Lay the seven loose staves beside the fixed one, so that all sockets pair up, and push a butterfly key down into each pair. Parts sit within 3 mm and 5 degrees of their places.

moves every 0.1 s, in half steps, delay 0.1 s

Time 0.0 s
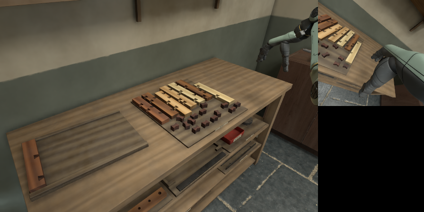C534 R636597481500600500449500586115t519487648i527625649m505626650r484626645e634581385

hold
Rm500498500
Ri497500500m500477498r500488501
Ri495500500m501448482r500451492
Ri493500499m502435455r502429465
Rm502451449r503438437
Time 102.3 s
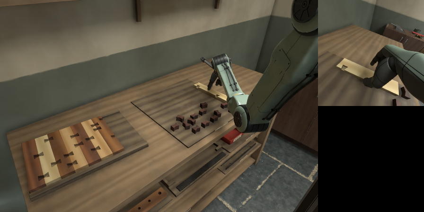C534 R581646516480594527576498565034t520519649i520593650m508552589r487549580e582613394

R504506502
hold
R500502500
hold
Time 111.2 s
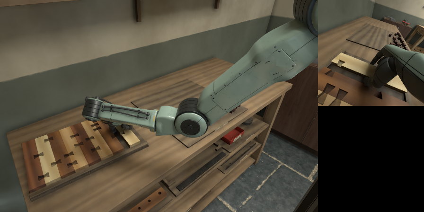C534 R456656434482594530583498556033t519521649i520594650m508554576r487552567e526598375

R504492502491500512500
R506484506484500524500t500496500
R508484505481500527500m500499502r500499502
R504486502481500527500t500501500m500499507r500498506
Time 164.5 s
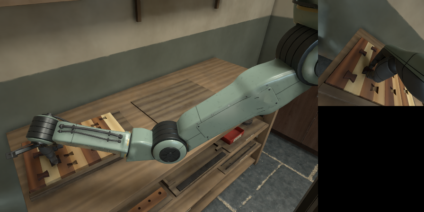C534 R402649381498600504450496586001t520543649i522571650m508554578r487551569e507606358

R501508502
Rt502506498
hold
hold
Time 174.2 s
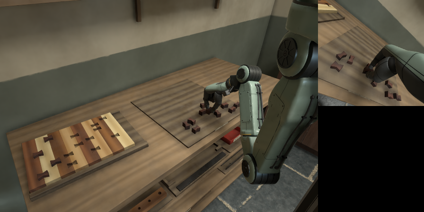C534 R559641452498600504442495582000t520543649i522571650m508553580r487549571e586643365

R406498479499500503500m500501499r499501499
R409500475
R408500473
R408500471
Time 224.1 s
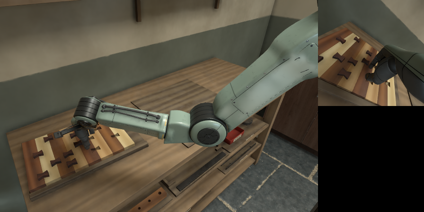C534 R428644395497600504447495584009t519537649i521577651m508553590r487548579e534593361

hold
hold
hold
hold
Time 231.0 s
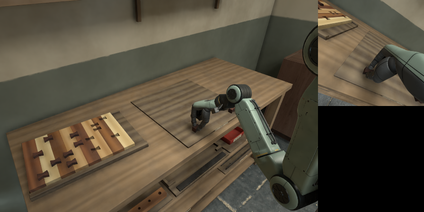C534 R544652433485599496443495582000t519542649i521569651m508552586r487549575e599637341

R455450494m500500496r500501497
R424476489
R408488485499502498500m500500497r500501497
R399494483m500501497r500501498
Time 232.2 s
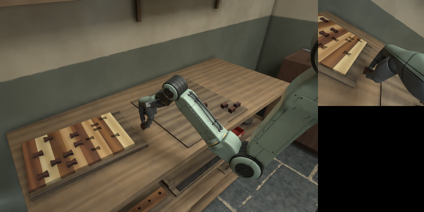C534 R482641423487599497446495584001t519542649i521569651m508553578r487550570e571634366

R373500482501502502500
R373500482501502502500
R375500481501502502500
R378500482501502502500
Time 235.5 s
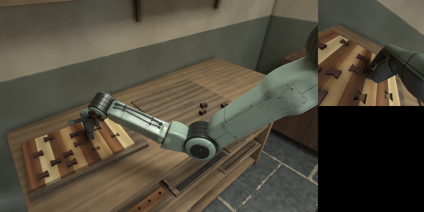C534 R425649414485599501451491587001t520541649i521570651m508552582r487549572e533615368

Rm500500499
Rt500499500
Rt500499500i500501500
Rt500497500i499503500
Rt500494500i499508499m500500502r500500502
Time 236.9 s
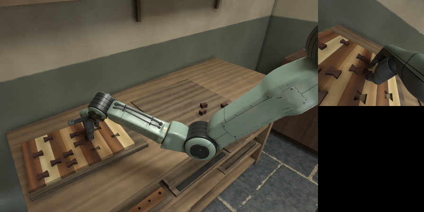C534 R425649414484599501451491587008t519537649i521576650m508552589r487548579e533615368

R501494497
R507492491
R514494485
R517498481
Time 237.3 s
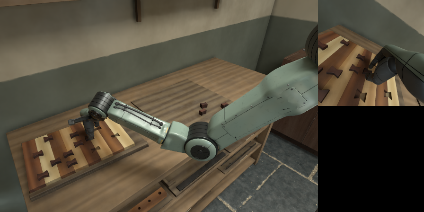C534 R426648413484599501451491587008t519537649i521576650m508552589r487548579e534615368

R514504480
R507508489
R502508496
R500506500
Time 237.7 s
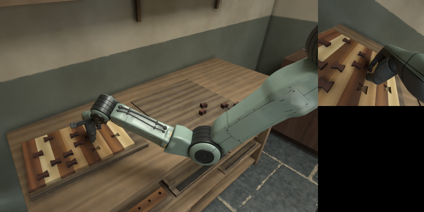C534 R428648410484599501451491587008t519537649i521576650m508552589r487548579e536618366

hold
hold
R500494500
R503482501i499499500
R521468508
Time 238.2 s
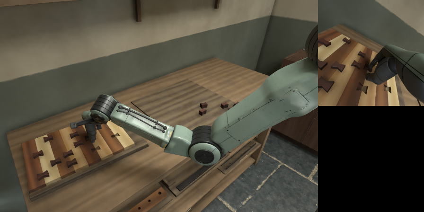C534 R428648410485599501451491587008t519537649i521576650m508552589r487548579e537618366

R548462518500498500500
R581476531501498497500
R606492542501498497500
R619500544501496497500
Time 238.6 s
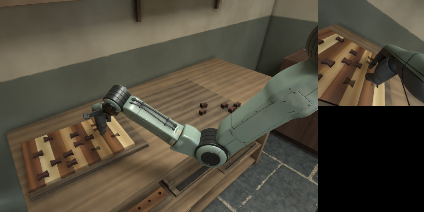C534 R442642415485599502450491586008t519537649i521575650m508552589r487548579e542621367

R622500546500498496500
R621500547500498496500
R620502546500498496500
R620502546500498496500
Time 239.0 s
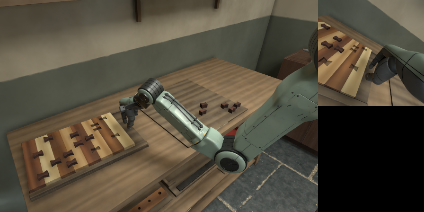C534 R468641425487599501448492585008t519537649i521575650m508552589r487548579e561630368

R621502547501498495500
R621500547502496496500
R621500545
R621502545500498496500
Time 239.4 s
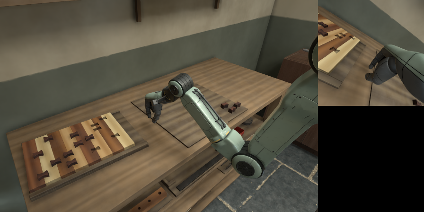C534 R495641435488599502446492583008t519537649i521575650m508552589r487548579e576635367

R620502546501498495500
R617502545501498495500
R614500544500498496500
R611500543500498496500
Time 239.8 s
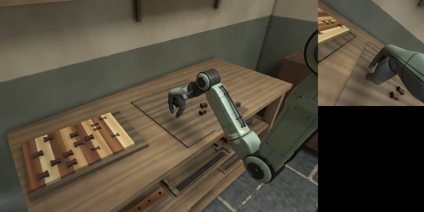C534 R522642445491600502444493582008t519537649i521575650m508552589r487548579e587636363

R610502542501498495500
R609502543
R609500543502498496500
R610500542
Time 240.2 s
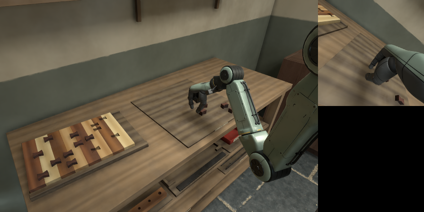C534 R547642454492600503442493581008t519537649i521575650m508552589r487548579e592637363

R611500543500498496500
R614500544500498496500
R615500546501498495500
R617502545501498495500
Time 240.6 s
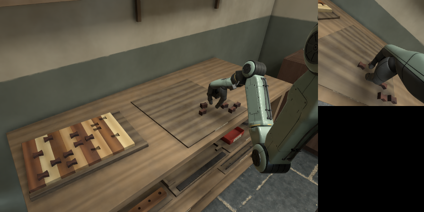C534 R572642464494600503440494580008t519537649i521575650m508552589r487548579e595636369

R616502543501498495500
R596508536
R554520521
R521526508
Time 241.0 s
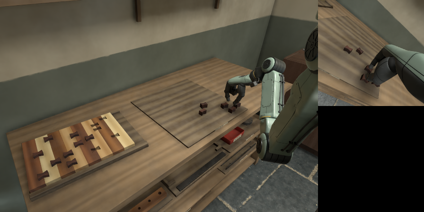C534 R595643473496600504439494579008t519537649i521575650m508552589r487548579e602634378

R508522502501500497500
R504516502
R504510502
R503506501
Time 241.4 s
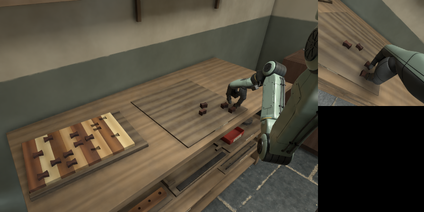C534 R597648473497600504439495579008t519537649i521575650m508552589r487548579e602634378

hold
hold
hold
R502512499
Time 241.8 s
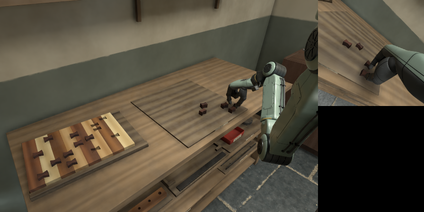C534 R598648473497600504439495579008t519537649i521575650m508552589r487548579e602634377

R502524499
R502526499
R502522499
R500516500
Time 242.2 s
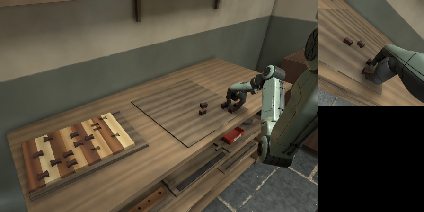C534 R598653473497600504439495579008t519537649i521575650m508552589r487548579e602634376

R500510500t500501500i500499500
Rt500505500i500496500
hold
Rt500505500i501495500
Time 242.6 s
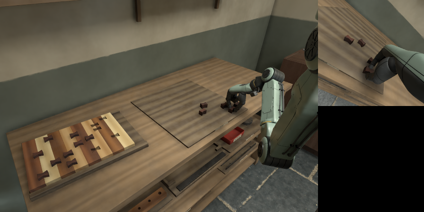C534 R598655473497600504439495579005t519539649i521573650m508552589r487548579e602635375

Rt500504500i501495500
Rt500501500i500499500
Rt500504498i500496498m500500499r500500499
Rt501506498i501494498m500500496r500500496
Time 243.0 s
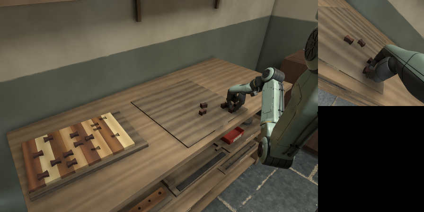C534 R598655473497600504439495579001t519541649i521571651m508552589r487548579e601635375

R500498500t501507498i501493498
R500486500m500500496r500500496
R497470499m500500496r500500497
R495448499m500500496r500500497
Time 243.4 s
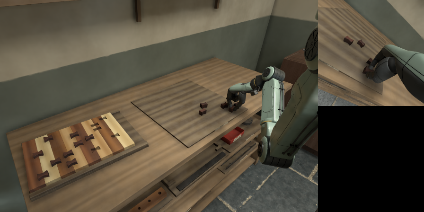C534 R598653473497600504439495579000t519542648i521570650m508553585r487548575e602635375

R484436493m500500496r500500497
R445450474498502501500
R405474456m500500497r500501497
R385490447500502500500
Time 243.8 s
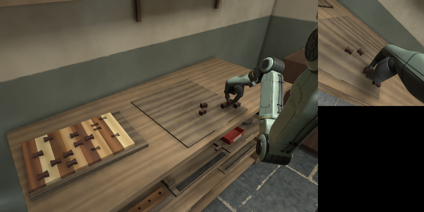C534 R589641469497600504440495580000t519542648i521570650m508553581r487548572e601634377

R381498444500502500500
R386500449500502500500m500501498r500502499
R393500452
R395500452499502503500
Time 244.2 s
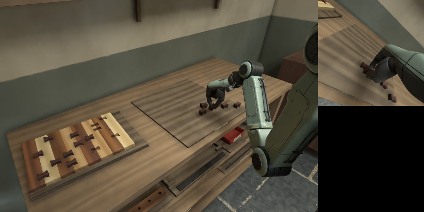C534 R563641457498600504441495581001t519542648i521570650m508553578r487550569e594636366

R401500454
R402500456499502503500
R402500456
R404502455500502500500
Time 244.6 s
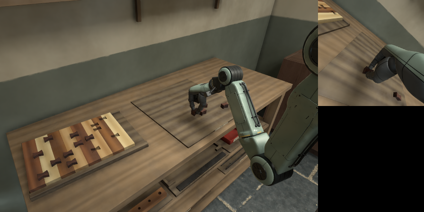C534 R541641447498600504443495582001t519542648i521570650m508554577r487551569e592637361

R404502455
R402500456499502503500
R400498457
R396498454
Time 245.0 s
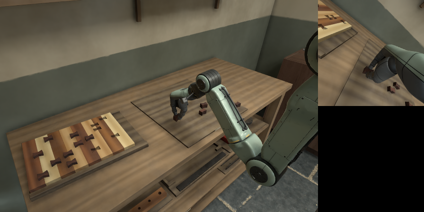C534 R519641437498600504444495583001t519542648i521570650m508554577r487551569e588637361

R392500450500502500500
R386500449
R383500448499502503500
R382500446499502503500
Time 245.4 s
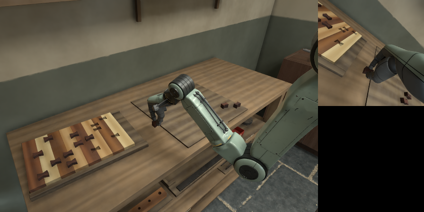C534 R494641426498600505446495584001t519542648i521570650m508554577r487551569e577635364

R382500446
R383498448498502501500
R383498448
R382500446499502503500
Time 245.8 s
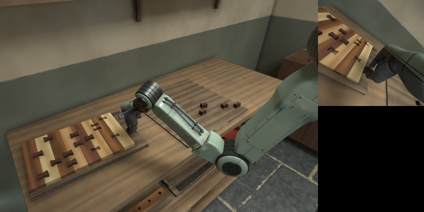C534 R467641414498600504447496585001t520542648i521570650m508554577r487551569e560630365

R385500447501502502500
R385500447501502502500
R405504456499502503500
R444514475
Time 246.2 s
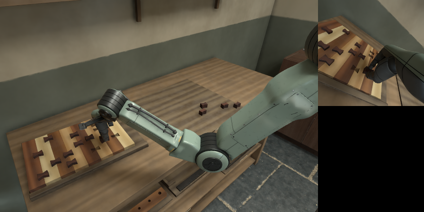C534 R442641401498600505449495586001t520542648i521570650m508554577r487551569e541621362

R474520492
R487518498
R492512498
R495508499
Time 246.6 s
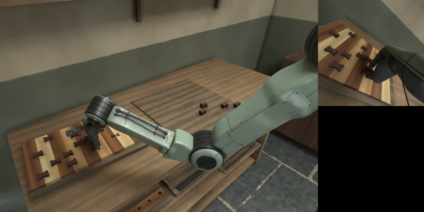C534 R435645399498600504449495586001t520542648i521570650m508554577r487551569e536618361

R497506499
hold
hold
hold
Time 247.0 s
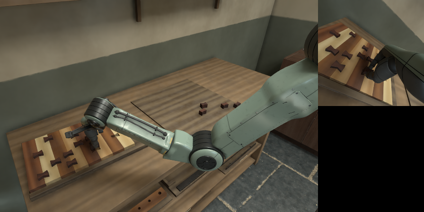C534 R435646399497600504449495586001t520542648i521570650m508554577r487551569e536618361

R500500500
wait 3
R502504499501500502500
R501508497504500502500
R501510497
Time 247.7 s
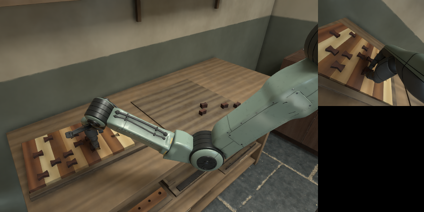C534 R435646399497600504449495586001t520542648i521570650m508554577r487551569e537618361

R500508500
R500508500
R500506500
R500506500
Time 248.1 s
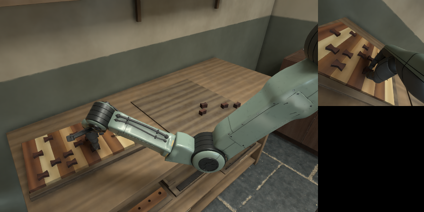C534 R435648398496600506449493586001t520542648i521570650m508554577r487551569e538619360

R500508500
hold
hold
hold
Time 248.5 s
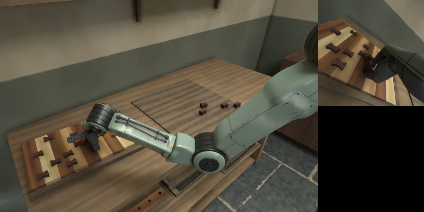C534 R435650398496600506449493586001t520542648i521570650m508554577r487551569e538619360

Rt501503499i501497499
Rt499500500i500499500
Rt500499500i500501500
Rt500499500
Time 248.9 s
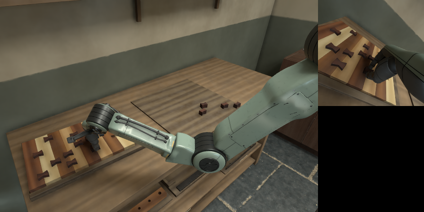C534 R435650398496600506449493586002t519541649i521571650m508554577r487551569e538619360

Rt500499500i500501500
Rt500499500i499502500
Rt500496500i499504500
Rt500497500m500500501
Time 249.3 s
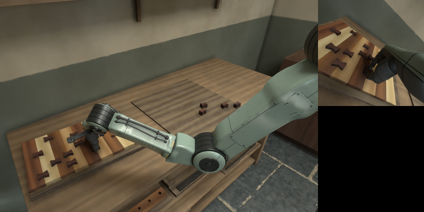C534 R435650398496600506449493586004t519540649i521572650m508554577r487551569e538619360

Rm500498504r500498505
Rm500499504r500498507
Rm500497506r500498508
Rm500498505r500499506
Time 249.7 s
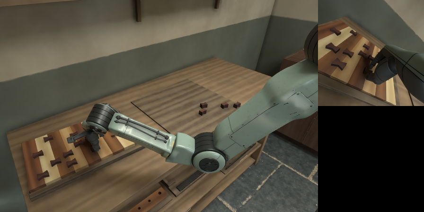C534 R435650398496600506449493586008t519537649i521576650m508552581r487549575e538619360

Rm500498505
Rm500500503
hold
R500496500m500501502
R502490499
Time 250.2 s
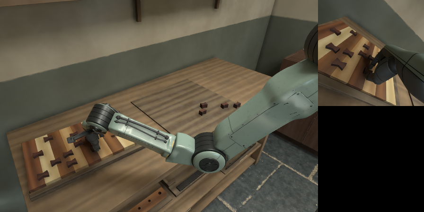C534 R435650398496600506449493586007t519537649i521576650m508550587r487548579e538619360

R504486495m499501502r500500501
R509488488
R513494483m500501501
R517502481m500501501
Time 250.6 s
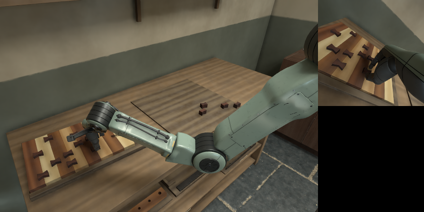C534 R436647397496600506449493586007t519537649i521576650m508551588r487548580e538620359

R512506486
R506508494
R500508500
hold
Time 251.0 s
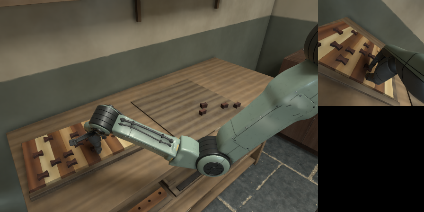C534 R438648394496600506449493586008t519537649i521576650m508552589r487548580e541621358

hold
hold
Ri500501500
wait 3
R500494500
R504482502
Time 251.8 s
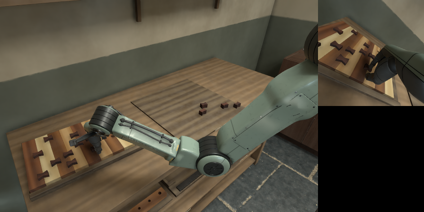C534 R438648394496600506449493586008t519537649i521576650m508552590r487548580e541621358

R522468513
R546464526500498500500
R577478548
R599494562499498498500
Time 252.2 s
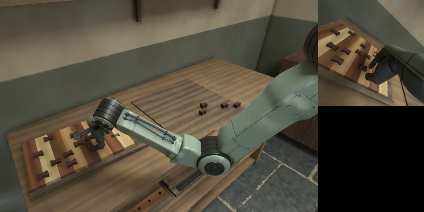C534 R443642397496600506449493586008t519537649i521576650m508552590r487548580e543623359

R609500571499498498500
R611500570
R611502569499498498500
R611502569
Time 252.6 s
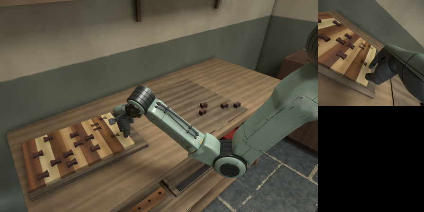C534 R467641412496600505448493585008t519537649i521576650m508552590r487548580e559630363

R610500568
R610500568501498497500
R611502570
R610502568
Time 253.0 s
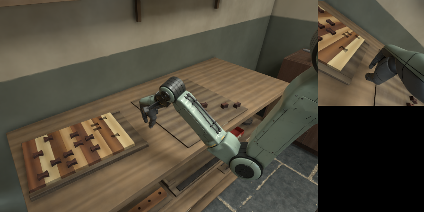C534 R491641427496600505446494584008t519537649i521576650m508552590r487548580e575634365

R607500567499498498500
R604500566
R600500564
R599500562502500499500
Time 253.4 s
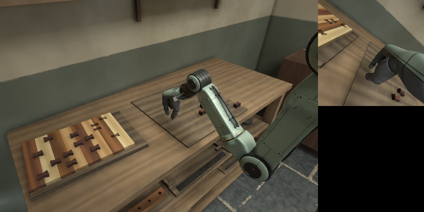C534 R516642442496600504444495583008t519537649i521576650m508552590r487548580e584636365

R599500562502498499500
R600500564501498497500
R600502564
R603502565
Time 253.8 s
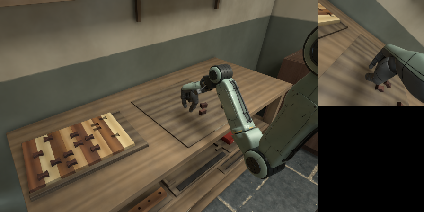C534 R538642456496600504443494582008t519537649i521576650m508552590r487548580e589636368

R584508552
R547522528501498497500
R518526510
R506522503
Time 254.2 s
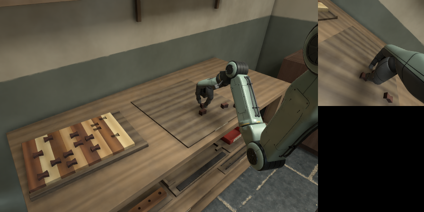C534 R556644467497600504442495582008t519537649i521576650m508552590r487548580e592635372

R504516502
R504510502
hold
R500502500
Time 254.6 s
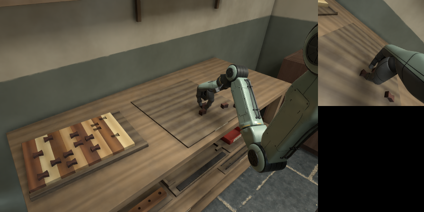C534 R557648468498600504442495582008t519537649i521576650m508552590r487548580e592636371

hold
hold
hold
R500512500498500501500
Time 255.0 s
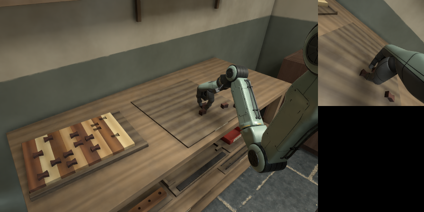C534 R557648468498600504442495582008t519537649i521576650m508552590r487548580e592636371

R502524499
R501528497
R499524498
R500516500
